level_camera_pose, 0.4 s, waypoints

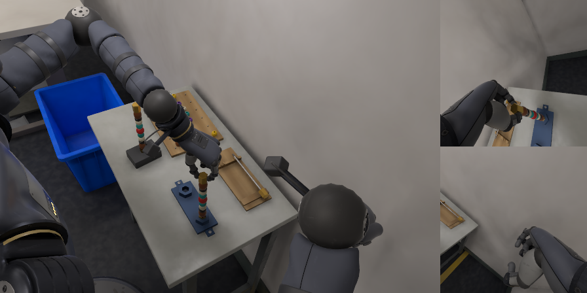R 216 510 267, 0 100 0, 78 0 62, 21, tips 16 22 106, 17 73 107, 6 44 74, -10 40 66, -22 39 59. L -2 671 510, 1 100 3, -96 0 27, 6, tips 16 -32 124, 15 -62 125, 7 -44 65, -10 -41 58, -21 -41 52. Base. Camera 895, 5 74 67, 100 -6 0
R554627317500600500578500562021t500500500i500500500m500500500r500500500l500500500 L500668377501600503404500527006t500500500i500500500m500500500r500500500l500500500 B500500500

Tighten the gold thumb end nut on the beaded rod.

R554628317500600500578500562021t500501500i501500500m500500499r500500499l501499500 L500668377501600503437498577000t500488496i502511496m500499498r500499499
